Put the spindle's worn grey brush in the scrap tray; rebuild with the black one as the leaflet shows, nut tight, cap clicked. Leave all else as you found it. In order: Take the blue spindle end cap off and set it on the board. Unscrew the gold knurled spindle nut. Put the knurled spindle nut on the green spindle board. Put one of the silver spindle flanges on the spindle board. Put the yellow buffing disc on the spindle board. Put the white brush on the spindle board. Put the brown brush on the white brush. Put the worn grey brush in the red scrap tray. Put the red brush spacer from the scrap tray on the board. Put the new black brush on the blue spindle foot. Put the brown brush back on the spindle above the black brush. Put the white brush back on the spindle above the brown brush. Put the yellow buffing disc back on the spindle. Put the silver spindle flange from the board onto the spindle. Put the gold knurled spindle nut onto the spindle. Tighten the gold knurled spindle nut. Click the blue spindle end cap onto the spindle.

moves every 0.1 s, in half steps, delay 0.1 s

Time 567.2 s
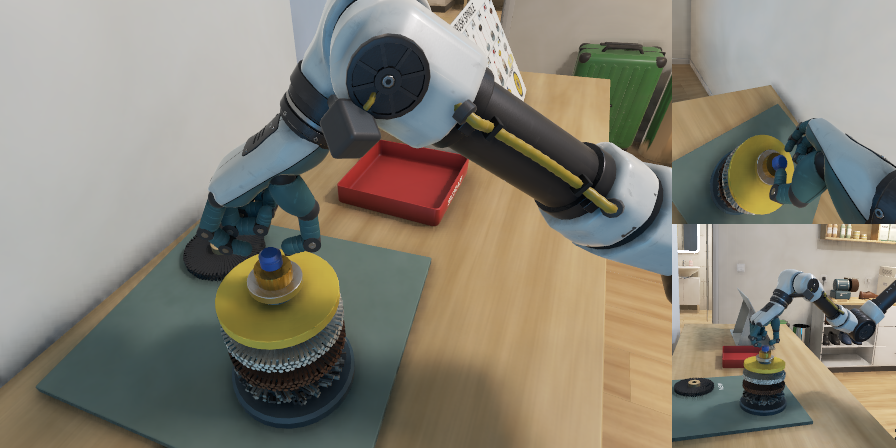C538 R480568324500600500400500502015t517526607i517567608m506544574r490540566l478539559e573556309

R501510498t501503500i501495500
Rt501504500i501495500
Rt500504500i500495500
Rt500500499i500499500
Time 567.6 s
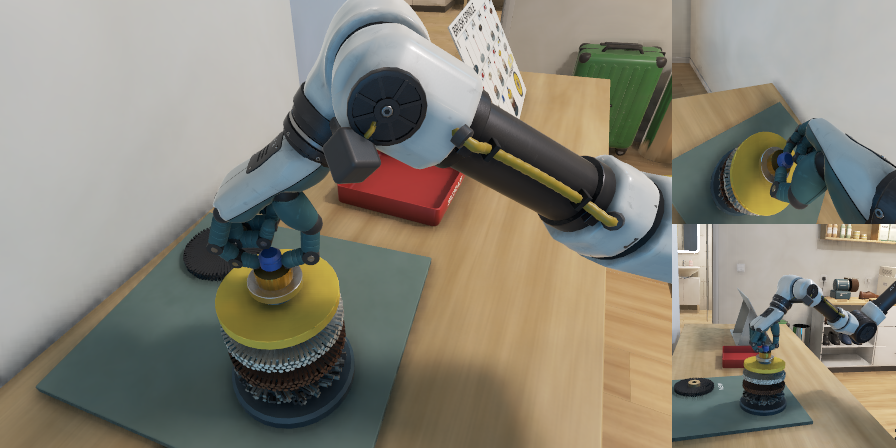C538 R480571324500600500400500502009t518529607i518561608m506543574r490540566l478539559e574557308

Rt500502498i501497498m500500499r500500499l500500499
R503498499t500506497i501493496m500500497r500500497l500500497
Rt501509496i502491495l501500497
Rm500500497r500500497
Rt501509497i502490496m500500497r500500497l501501498
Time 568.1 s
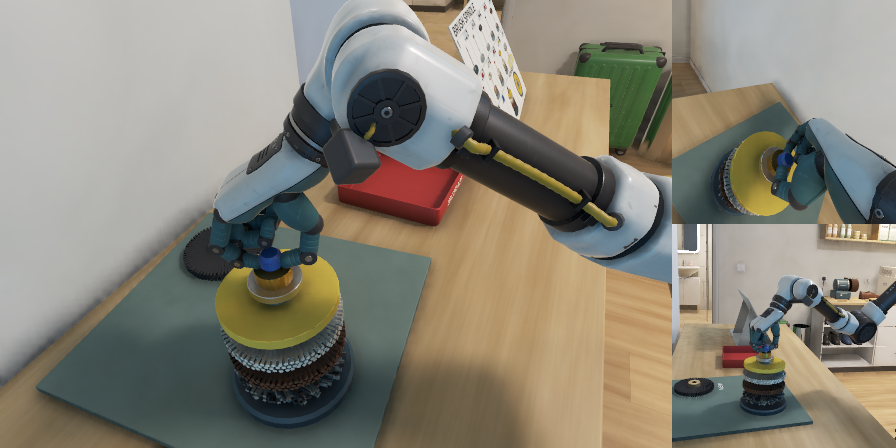C538 R480571324500600500400500502007t518530606i518561607m506543572r490540563l478539557e574557309

R502492496t500508497m500500497l501501498
R502488496m500500497r500500497l500500498
R502486496i501489495m500500497r500500497l500500498
R501486498
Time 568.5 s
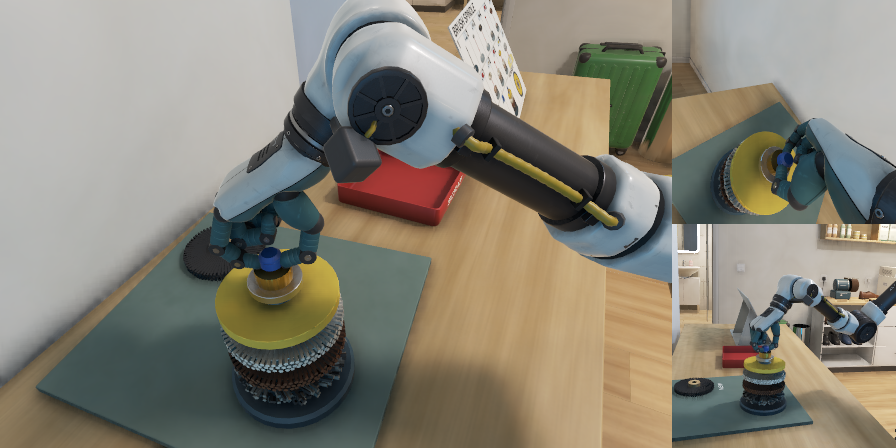C538 R480571324500600500400500502006t518531607i519561608m506544568r491540560l479540555e574557308

R501484498t501508495m500500497r499501498l500501498
hold
R504486497
Rm500501498r500501498l500501499
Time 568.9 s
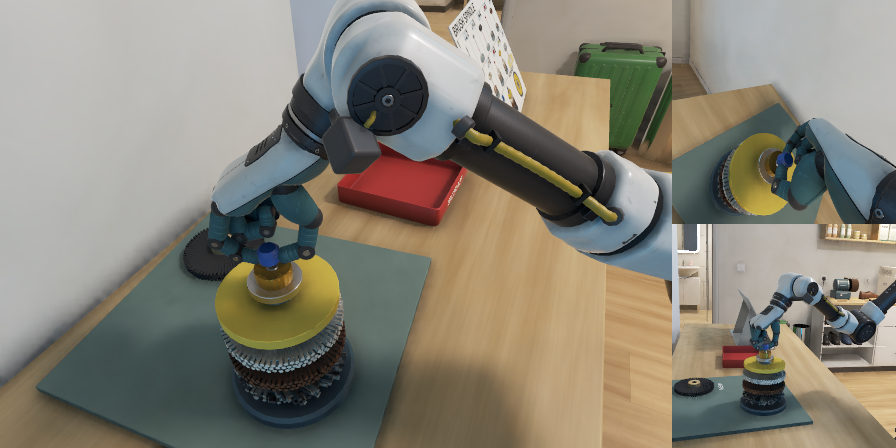C538 R480569324500600500400500502006t518531607i518561609m506544565r490541558l479541552e573556309

hold
hold
Rr500502499
hold
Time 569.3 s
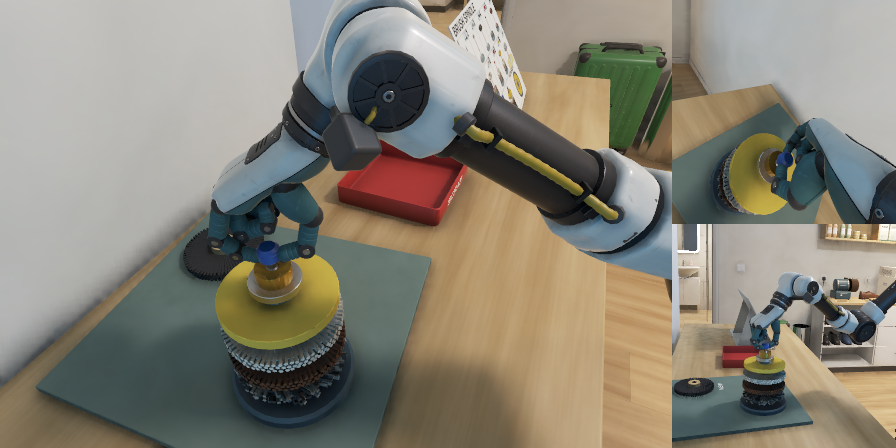C538 R480569324500600500400500502006t519531606i518561609m506545563r490542556l478542551e573556309

R503484499
R504472500
R511472510500502500500
R520482523500506500500
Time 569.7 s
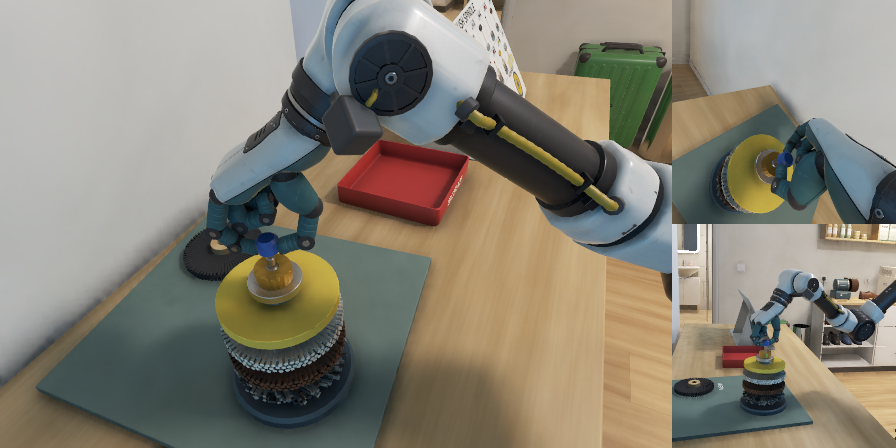C538 R480566324500600500400500502006t519531606i518561609m506545563r490543556l478542551e572555309

R535504543502508501500
R548524558501510503500t499507497i502489494
R553544565499512502500
R554556568501512503500
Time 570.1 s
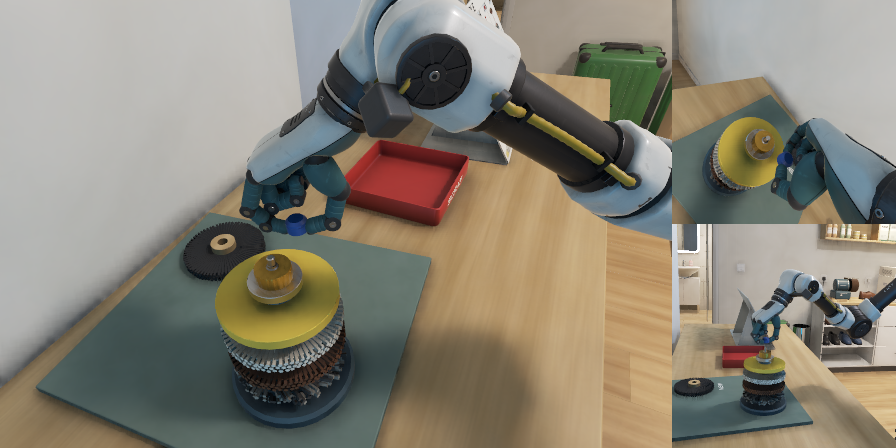C538 R487569334499600501400499508006t518531606i518561609m506545563r490543556l478542551e580556318

R552564564501514503500
R551568561501518503500
R548570558501518503500
R547574560501516503500
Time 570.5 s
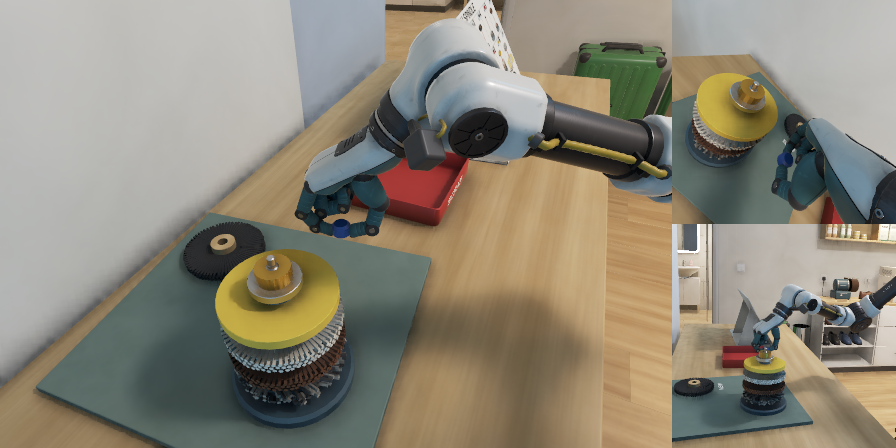C538 R498583348498600501402497519006t518531607i518561609m506545563r490543556l478542551e598555331

R547576560501516503500
R547576560504516502500
R546574557504514502500
R541570550503514504500
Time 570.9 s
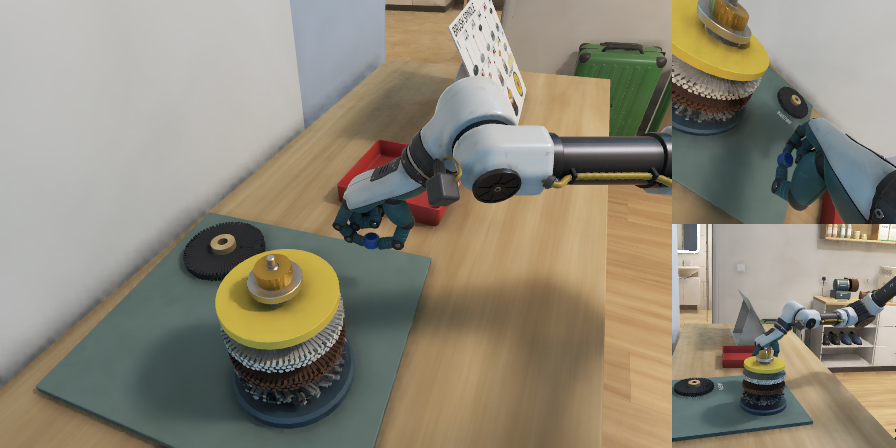C538 R507599361496600503405496530006t518531607i518561609m506545563r490543556l478542551e610553335

R528566533501510503500
R516562517
R506544505
R502528501
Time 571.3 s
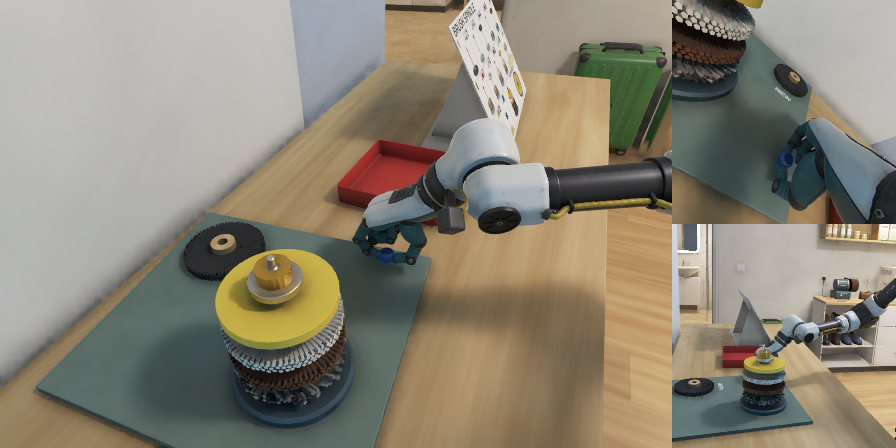C538 R512613368495600503407495535006t518531607i518561609m506545563r490543556l478542551e614555334

R501512498
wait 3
Rt500504498i501493496
Rt500501500i500499500
Rt500498500i500502500
Rt500495501i500503500
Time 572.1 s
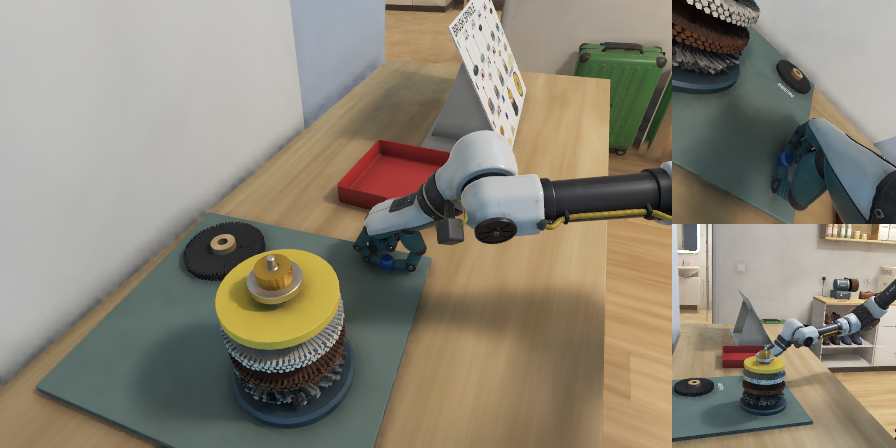C538 R512616368495600503407494535007t517531606i518561609m506545563r490543556l478542551e613557332

Rt499490500i499510499m500499502r500499502l500499501
R501496498t499481505i497523504m500499506r500498504l500498503
R501478498t498476508i497520505m500498507r500496505l501497504
R502460496500502500500t496478508i498511504m500499507r500498506l501499505
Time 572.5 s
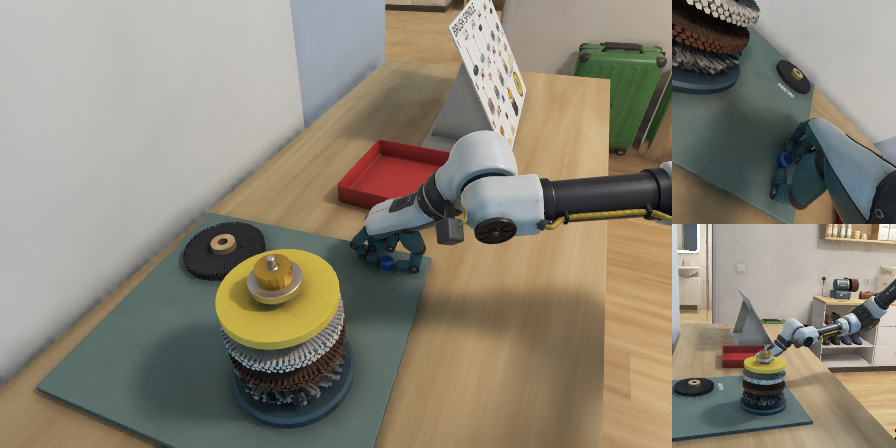C538 R512615368495600503407494535020t517523607i517573609m506544565r490542557l478541552e613557332

R499450488500506500500t497487503i500501501m500500505r500500504
R497446479500512500500t499502499m500501504r500501503l500500503
R495450464500522500500t501508498r500500502
R492452452498532499500i500499500r500500502l500500502
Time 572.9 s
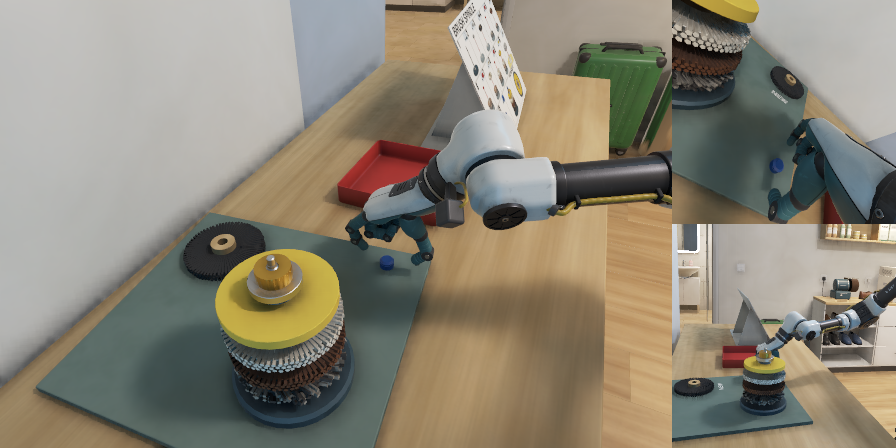C538 R512607366495600503408495539045t513503614i515583613m506543573r490541563l479540557e615554335

R490454442498538499500t501504499r500500502
R490454442498538499500
R490456442500538500500
R490456442500538500500
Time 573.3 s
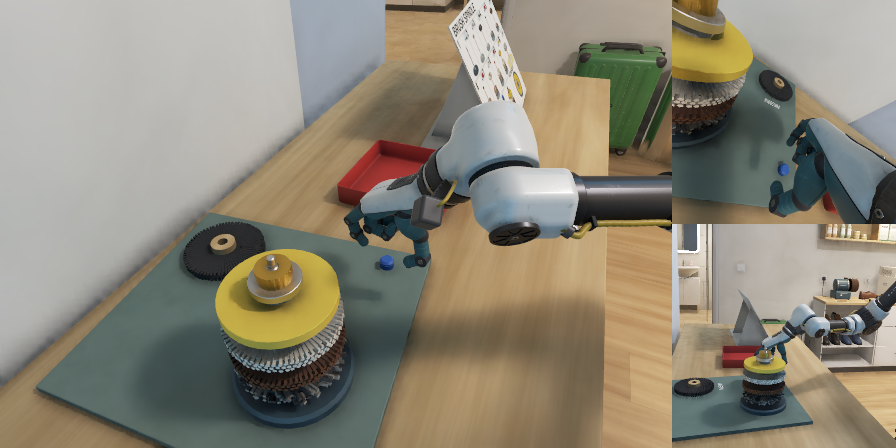C538 R511598355496600503421495561037t515511612i515582613m506543574r490540566l478539559e611560327

R489456439498538499500
R490456442498538499500
R488456441499538497500
R488458446499538497500
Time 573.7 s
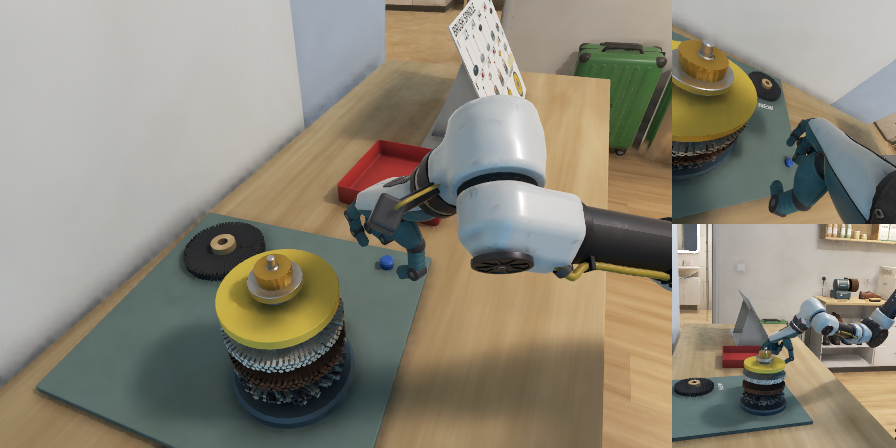C538 R508589344497600503441496580036t515511612i515582613m506543574r490540566l478540559e601567312

R486460449499538497500
R482462454498538499500
R480464458498538499500
R479466461498538499500
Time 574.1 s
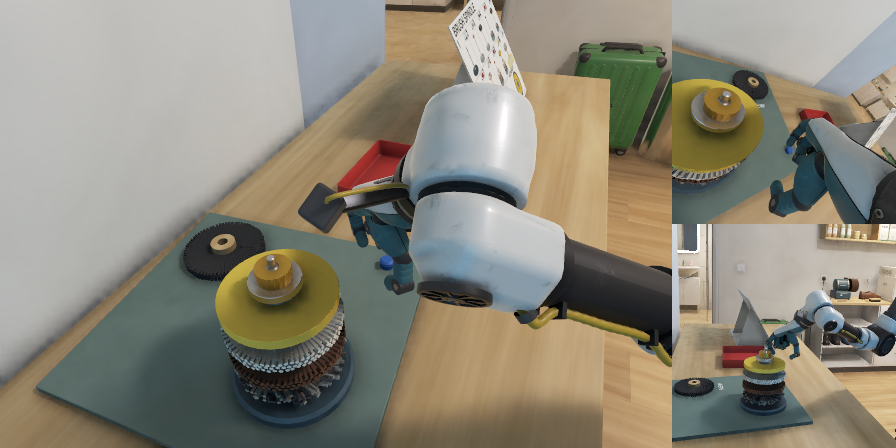C538 R505581333498600503465497594036t515511612i515582613m506543574r490540566l478540559e586568296

R477468465498538499500
R472468469500538500500
R468470474500538500500
R463470476498538499500
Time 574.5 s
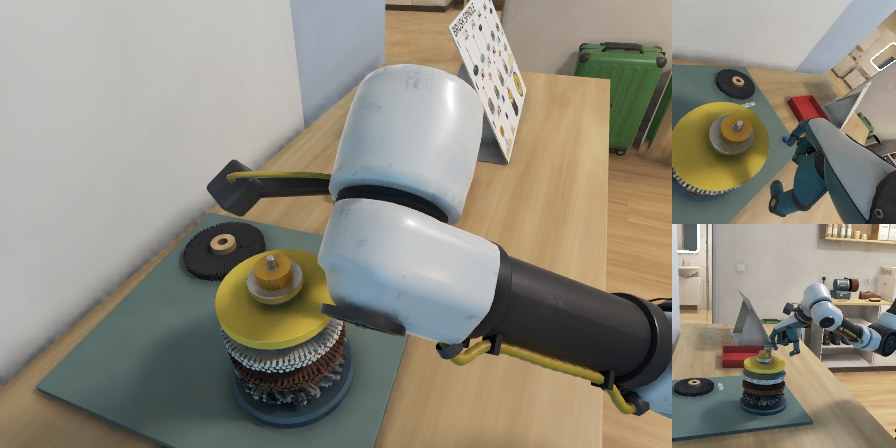C538 R500575326499600502492498600036t515511612i515582613m506543574r490540566l478540559e573563285

R457470480498538499500
R453472487498536499500
R448474493500538500500
R445478499499536502500
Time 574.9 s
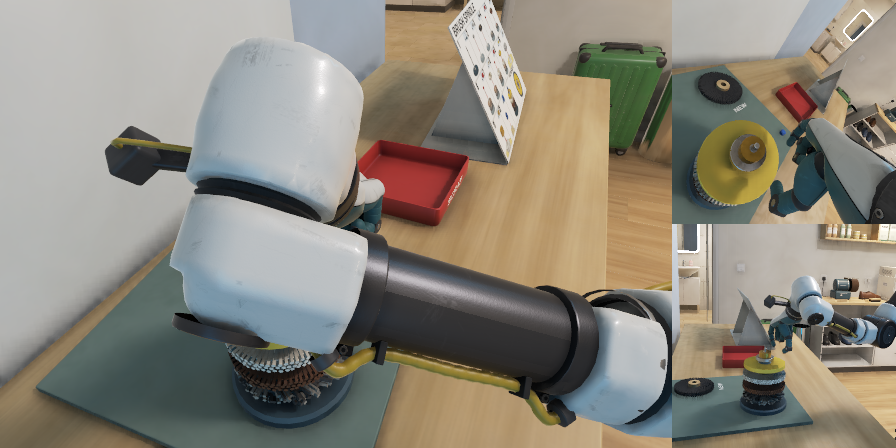C538 R491570323500600501519499598036t515511612i515582613m506543574r490540566l478540559e559552281

R453484502499530502500
R467488504497522501500
R483492503498512499500
R496494500500504500500
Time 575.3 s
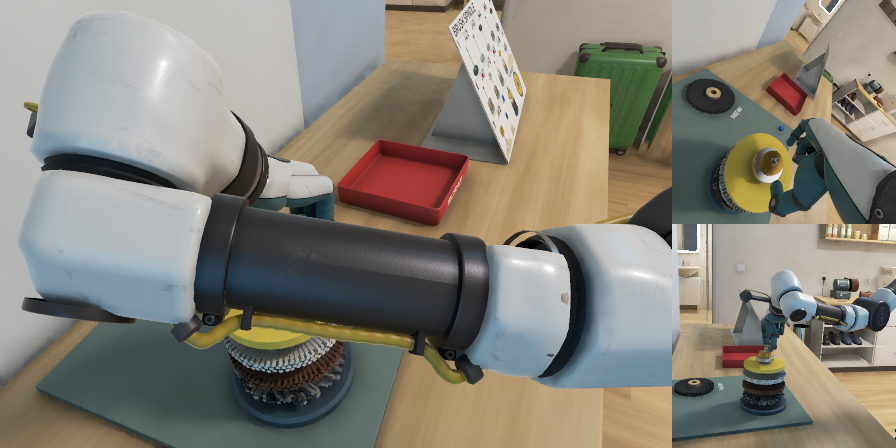C538 R481567323500600500541500591036t515511612i515582613m506543574r490540566l478540559e547537282

hold
hold
R504512497501506503500t501505494i501495494
R503528499501512503500
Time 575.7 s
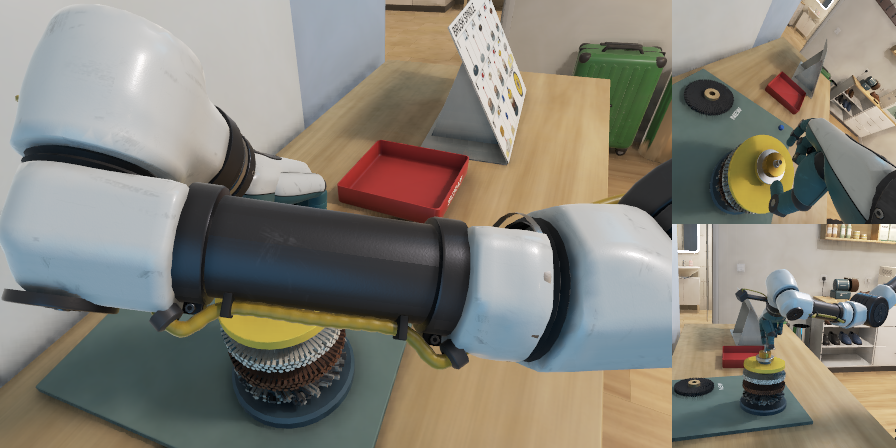C538 R480567323500600500542500591036t515511612i515582613m506543574r490540566l478540559e546535282

R503536499500514500500i501496496
R503528499500512500500t500500499i500501500
R504516497t500504499i500497499m500500499r500500499l500500499
Rt500501500i500499499m500500501r500499500l500499500
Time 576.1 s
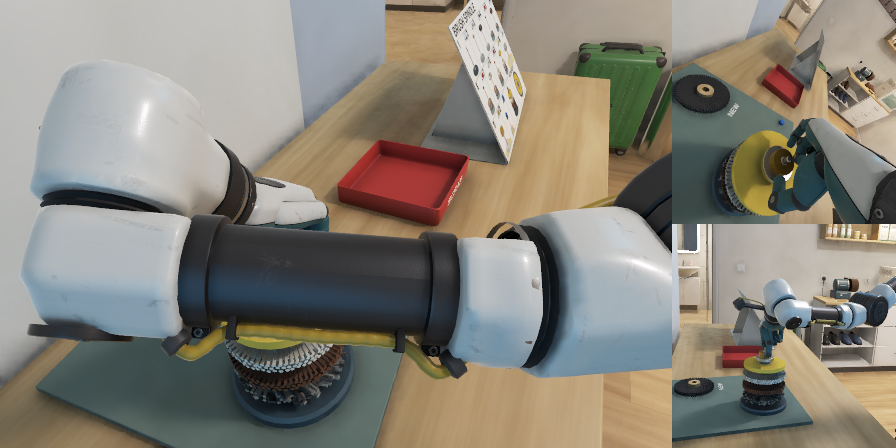C538 R480573323500600500550500587029t516517607i516577608m506543574r490540566l478540559e546534282

Rt501504500i501496499m500500499r500500499l501500499
R503496499500502500500t500499500i500500501m500500501r500500501l501500501
R501496498t500499500
Ri500501500l500500501
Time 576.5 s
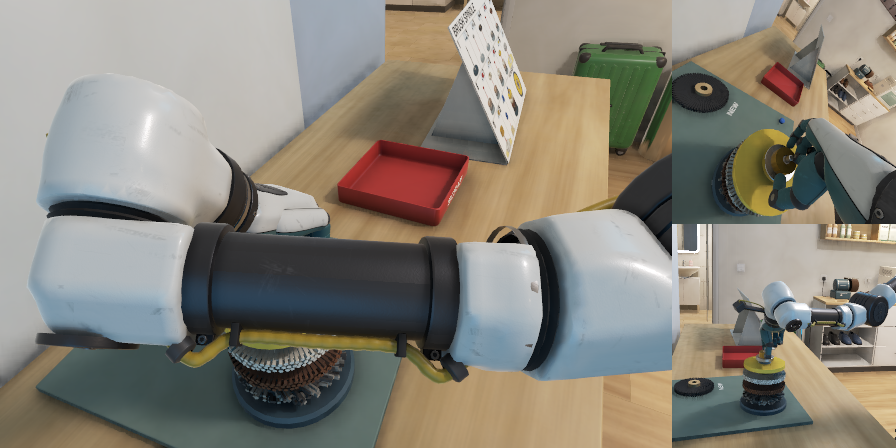C538 R481574323500600500551500586025t516519606i517575607m506544574r490540565l479539559e546534282

hold
R504496497t501504500i501495500
R504496497500498500500i500495500
Rt501504500i500495500
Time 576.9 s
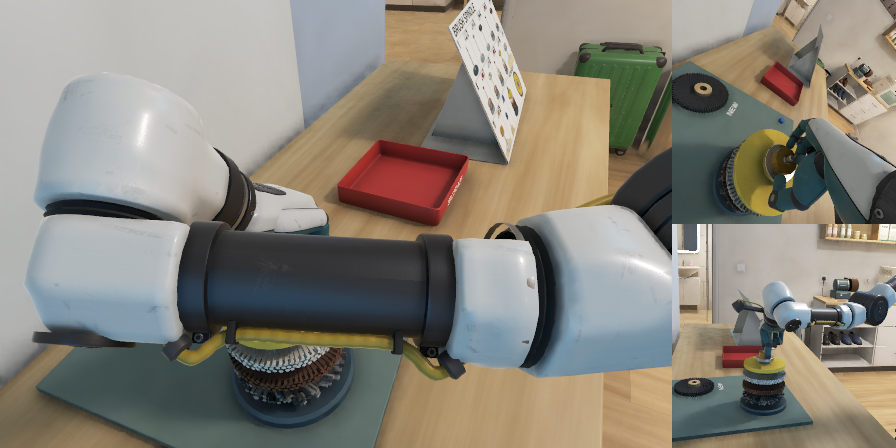C538 R480574323500600500551500586024t516520606i517573608m506543575r490540566l479539560e545534282

Ri500495500
Rt499500499i500498499
Rt500505498i501493497m500500497r500500498l500500498
R501496498500482500500t500511497i502489495r500500497
R501494498502448501500t501512497i502487495m500500497l501500497
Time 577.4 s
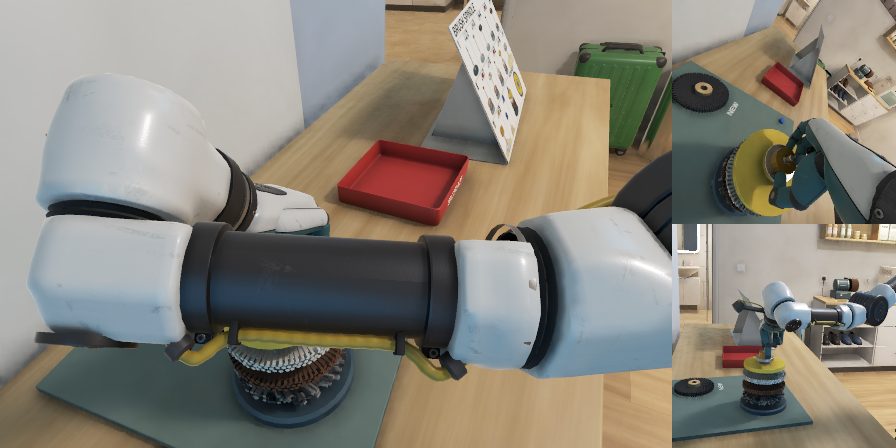C538 R480574323500600500550500587020t516522606i517570607m506544573r490540565l479539559e546534282

R503494499502422501500t501514496i502486495m500500497r500500497
R503496499502406501500i503485494m500500497r500500497l501501497
R502496501500396500500m500500497r500500497
R502496501500390500500t501514495m500500497r500500497l500500498
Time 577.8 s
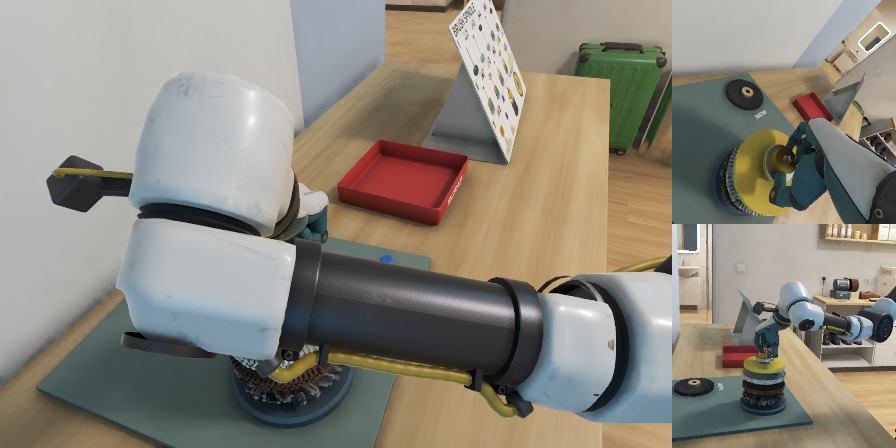C538 R480574324499600500495500600019t517522607i517569608m506544569r490540561l479540556e555548282

R500496500503390499500m500500497r500500497l500500498
R501498498502390501500
R501498498502388501500m500500497r500501498l500501498
R499498497502388501500
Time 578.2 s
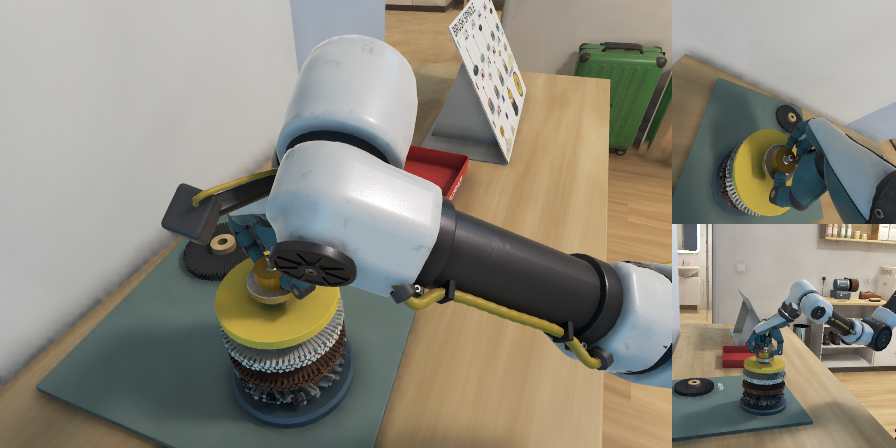C538 R480574324500600500426500567019t516523607i518570608m506544566r491540559l479540553e568559290

R499498497500386500500
R499498497500388500500t502514495m500501498r499501499l500501499
R500498496500390500500
R500498496498390499500
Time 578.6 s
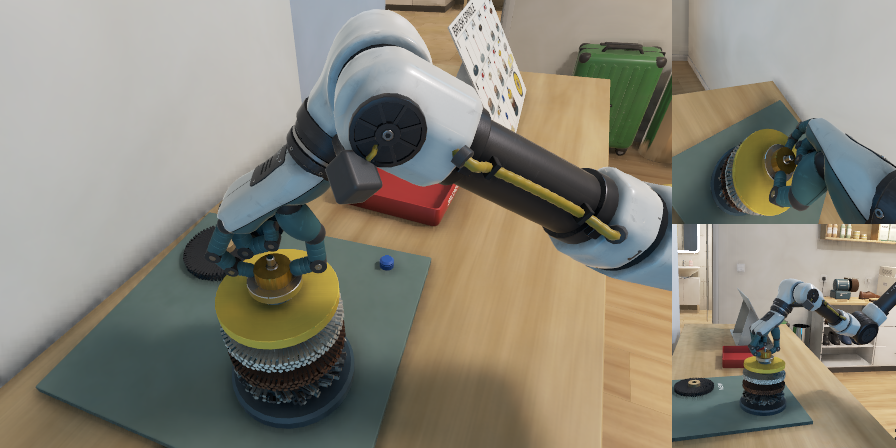C538 R480574324500600501400500493019t517523607i518570608m506544563r490541557l479541552e575558307

R502498496498390499500r500501499l500500499
R502498496498394499500
R502498496500400500500
R502498496500414500500
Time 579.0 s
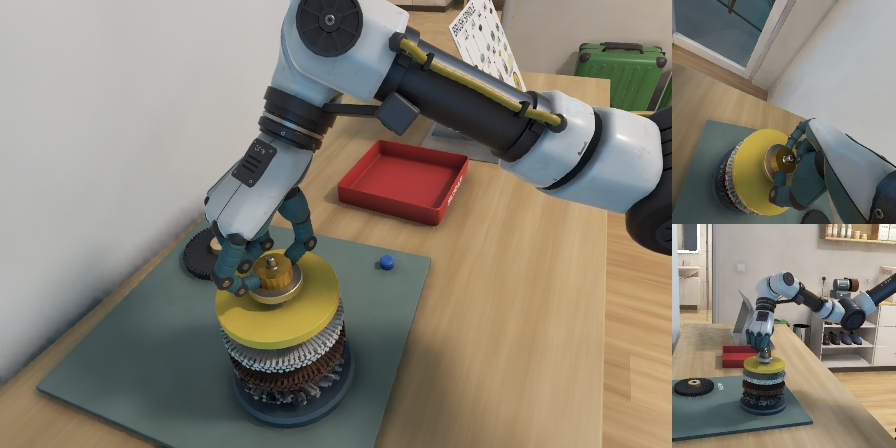C538 R479574324500600501433500426020t517522607i518570608m506545563r490542556l478542551e567547317

R503498495500436500500
R504498497500450500500
R504498497500456500500
R504498497500456500500
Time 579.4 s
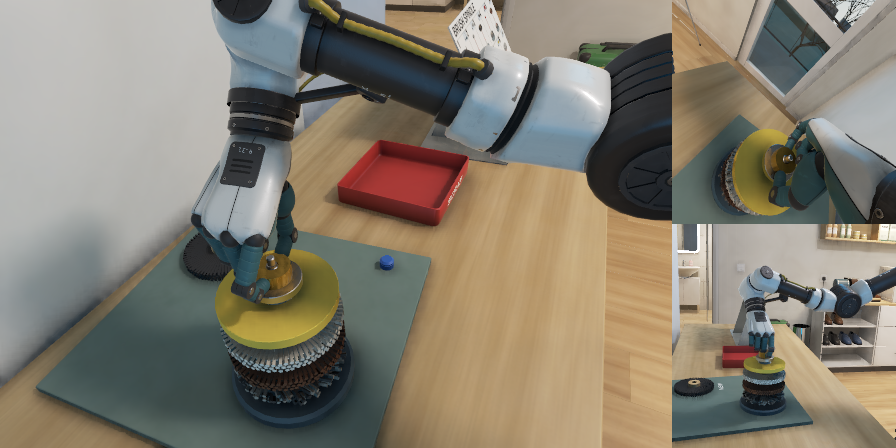C538 R479574323500600500473500404020t517523607i518570608m506545563r490542556l478542551e555533314

R504498497500466500500
hold
hold
hold
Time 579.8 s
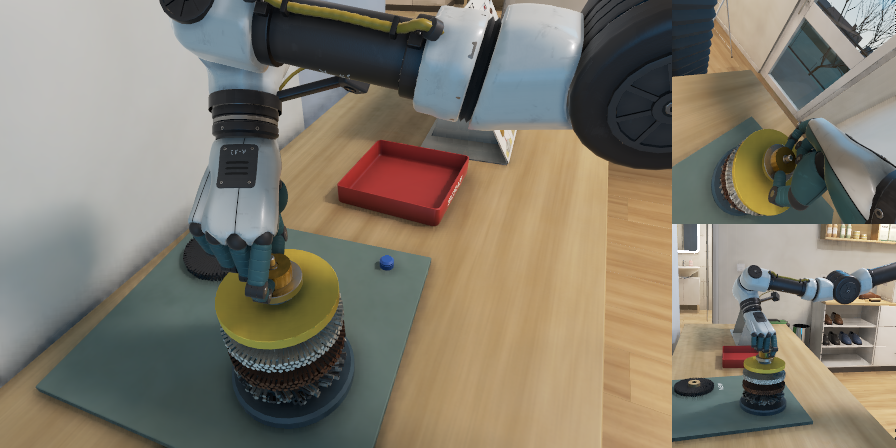C538 R479574323500600500492500400020t517522607i518570608m506545563r490542556l478542551e547521310

Rt501510497i501489496
Rt500503499i500497499
Rt500499500i500501500
R504498497502504501500t499496500i500503500
R504498497502520501500t499494501i500506500m500500501
R505496498500536500500t498494500i499506500m500499505r500498503l500499501
R505496498499544502500t499498500i499504500m500499506r500498506l501498505
